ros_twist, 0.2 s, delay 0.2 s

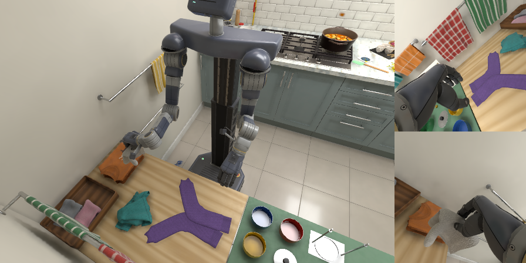R 499 -271 1063, 0 -38 -93, 1 -93 38, 6, tips 14 34 124, 22 55 126, 5 55 127, -13 49 122, -28 49 110. L 428 253 1083, 18 -2 -98, -98 8 -18, 47, tips 15 -16 125, 21 -78 125, 4 -78 125, -13 -78 122, -28 -80 109. Base. Camera 847 409 1899, -55 -37 -75, -51 86 -6

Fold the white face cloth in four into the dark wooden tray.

right_twist: {linear: {x: 0.000, y: 0.000, z: 0.000}, angular: {x: 0.00, y: 0.00, z: 0.00}}
right_gripper: {position: 0.001}
right_thumb: {thumb_x: 0.000, thumb_y: 0.000, thumb_z: 0.000}
right_index: {index_x: 0.000, index_y: 0.000, index_z: 0.000}
right_middle: {middle_x: 0.000, middle_y: 0.000, middle_z: 0.000}
right_ring: {ring_x: 0.000, ring_y: 0.000, ring_z: 0.000}
right_little: {little_x: 0.000, little_y: 0.000, little_z: 0.000}
left_twist: {linear: {x: 0.000, y: 0.000, z: 0.000}, angular: {x: 0.00, y: 0.00, z: 0.00}}
left_gripper: {position: 0.047}
left_thumb: {thumb_x: 0.000, thumb_y: 0.000, thumb_z: 0.000}
left_index: {index_x: 0.000, index_y: 0.000, index_z: 0.000}
left_middle: {middle_x: 0.000, middle_y: 0.000, middle_z: 0.000}
left_ring: {ring_x: 0.000, ring_y: 0.000, ring_z: 0.000}
left_little: {little_x: 0.000, little_y: 0.000, little_z: 0.000}
cmd_vel: {linear: {x: 0.239, y: -0.069}, angular: {z: 0.08}}
